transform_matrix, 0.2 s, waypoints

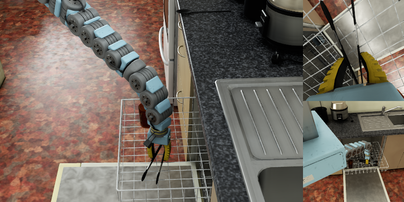R 337 -596 16, -2 -2 -100, -74 68 0, 40. Base. Camera -164 -1561 1109, 35 72 -60, 89 -45 -2
matrix: -0.675 -0.738 -0.021 0.337 -0.738 0.675 -0.017 -0.596 0.027 0.004 -1.000 0.016; gripper: 0.040
base: 0.000 0.000 0.000

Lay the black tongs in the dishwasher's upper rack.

matrix: -0.675 -0.738 -0.020 0.337 -0.737 0.675 -0.019 -0.598 0.028 0.002 -1.000 0.016; gripper: 0.060
